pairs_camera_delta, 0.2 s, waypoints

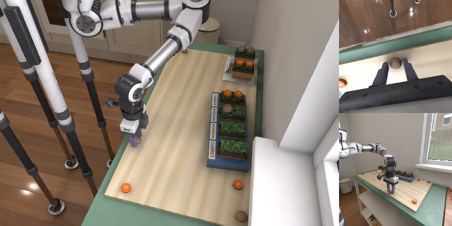R -114 87 918, 0 70 71, 26 -69 68, 38. Base. Camera 1545, 0 -70 -71

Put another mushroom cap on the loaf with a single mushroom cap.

position x=+0 y=+1 z=+1 rotation rx=-0.1 ry=+0.1 rz=-0.1 grip=-3 | base forward=+0 left=+0 turn_left=+0.0
